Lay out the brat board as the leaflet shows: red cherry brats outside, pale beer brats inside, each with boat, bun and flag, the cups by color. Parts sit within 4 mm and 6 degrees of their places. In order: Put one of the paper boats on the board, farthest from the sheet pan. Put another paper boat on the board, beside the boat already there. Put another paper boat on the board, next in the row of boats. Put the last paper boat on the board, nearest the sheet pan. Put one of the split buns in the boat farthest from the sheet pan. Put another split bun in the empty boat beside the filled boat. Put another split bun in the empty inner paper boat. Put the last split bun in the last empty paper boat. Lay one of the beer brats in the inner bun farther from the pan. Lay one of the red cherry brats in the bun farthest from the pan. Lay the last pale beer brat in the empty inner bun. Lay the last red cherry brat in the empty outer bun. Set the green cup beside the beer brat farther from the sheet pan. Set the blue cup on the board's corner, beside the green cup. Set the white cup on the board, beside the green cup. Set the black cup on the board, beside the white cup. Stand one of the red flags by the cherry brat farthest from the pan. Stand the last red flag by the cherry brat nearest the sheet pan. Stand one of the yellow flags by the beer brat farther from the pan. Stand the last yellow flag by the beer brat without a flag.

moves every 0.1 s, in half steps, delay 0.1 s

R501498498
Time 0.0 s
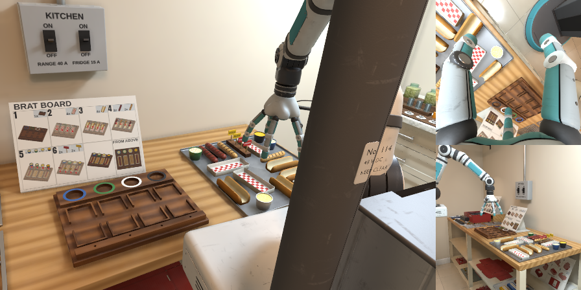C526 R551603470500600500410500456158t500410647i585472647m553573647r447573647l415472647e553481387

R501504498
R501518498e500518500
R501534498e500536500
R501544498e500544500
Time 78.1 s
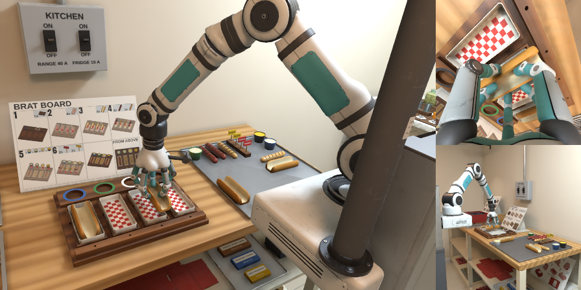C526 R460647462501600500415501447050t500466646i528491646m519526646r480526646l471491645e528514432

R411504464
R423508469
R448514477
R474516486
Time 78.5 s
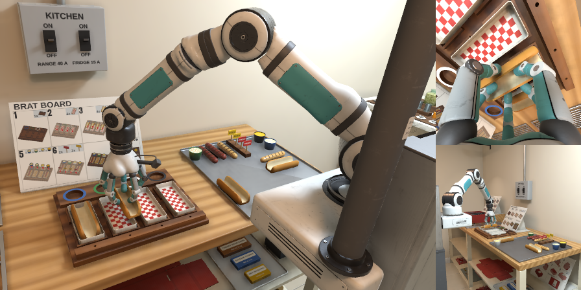C526 R439649453501600500415501447050t500466646i528491646m519526646r480526646l471491645e516526428

R492508494t500504499i499501499m499497499r501497499
R499500498501502502500
hold
R502498499501500502500
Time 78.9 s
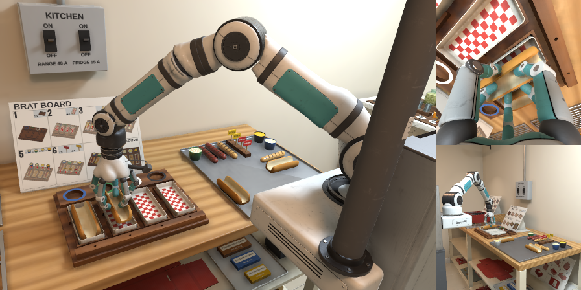C526 R436651452500600500415500448049t500466646i527492645m519526646r480526646l471491645e515528428

hold
hold
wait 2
R504496501
hold
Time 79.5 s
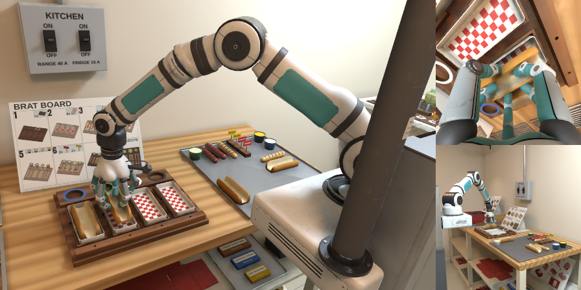C526 R436651452500600500415500448049t500466646i527492645m519525646r480526646l471491645e515528428

hold
R504496499
hold
hold
R502508499
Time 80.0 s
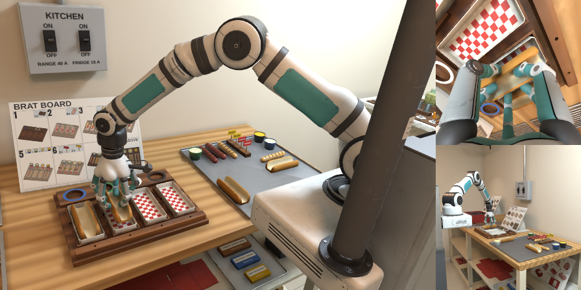C526 R437651452500600500415500448049t500466646i527492645m519525646r480526646l471491645e516527428

R502518499
R501522498498498501500
R501520498
R504518499500500500500
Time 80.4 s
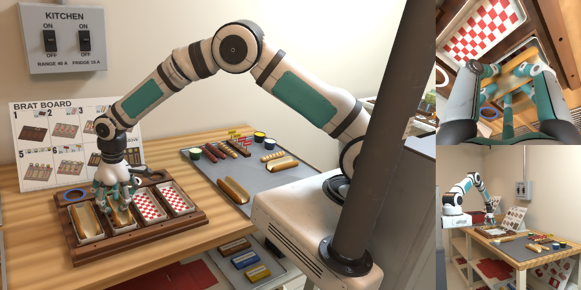C526 R436655452500600500415499447049t500466646i527492645m519525646r480526646l471491645e514529429

R504512501t500503499m499499499
R502504499t500501500m500499500r500499500
Rt500499500m501500500r500501500
Ri501500500m501501500l499500500
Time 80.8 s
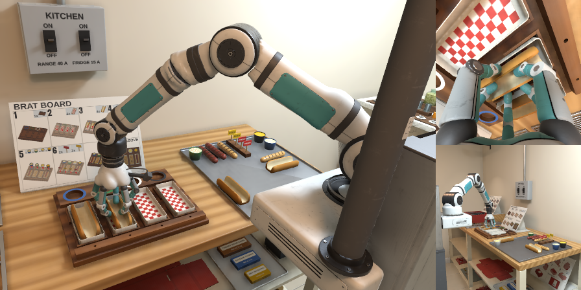C526 R436658452500600500415500447050t500466647i527492645m519526646r480526646l471491645e513531429

Rt500499500i502499500r499501500l498499500
Rt500499500m501501500r499501500
Rt500497500i504499500m502503500r498503500l496499500
Rt500494500i507498501m503505501r496505500l493498501
Rt500495500i508497502l493498501
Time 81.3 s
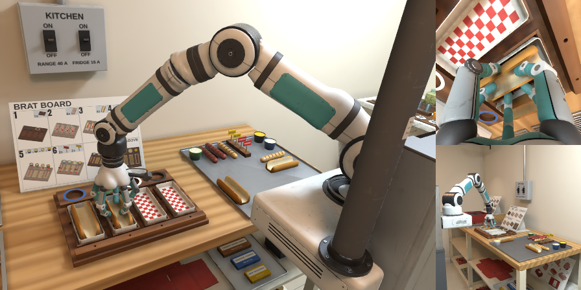C526 R436658452500600500415500447054t500464647i529491645m520527646r479528646l469490646e513531429

Rt500498500m502504501
Ri504498501
Rr500501500l498499500
hold
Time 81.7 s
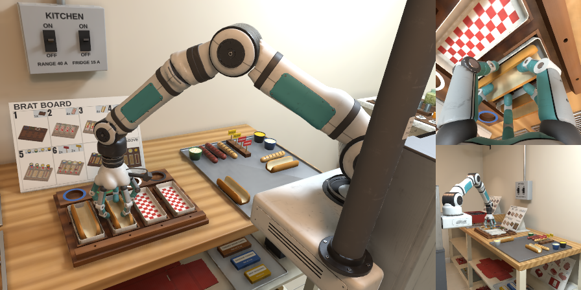C526 R436658452500600500415500447064t500460647i537488647m523532647r476532646l462488646e513531429

Ri501500500
hold
R504496499
R504482501
R507468502500502500500t500499500i502499500m501501500r499501500l499500500
R525462516500506500500t500497500i503499500m502502500r498502500l497499500
R548464533500510500500
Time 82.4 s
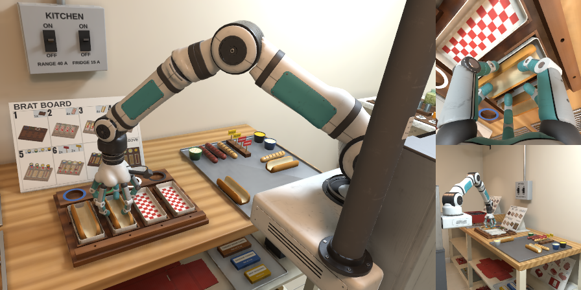C526 R437655453500600500415500447065t500460647i538488647m523533647r476533646l461487646e515529429

R571474549500518500500
R584486558500526500500
R591492562499528498500
R591496562499528498500
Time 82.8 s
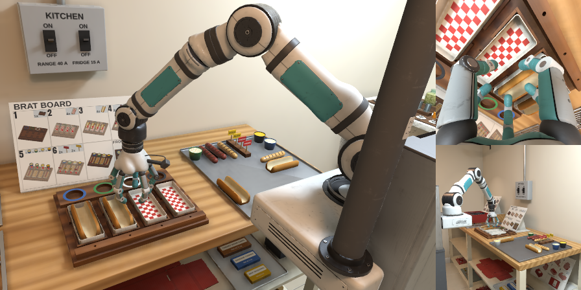C526 R451650462499600500409499459070t500457647i541487647m525534647r475534646l459487646e523520433

R591498562500528500500
R592496564502528499500
R592496564502528499500
R591498562499528498500
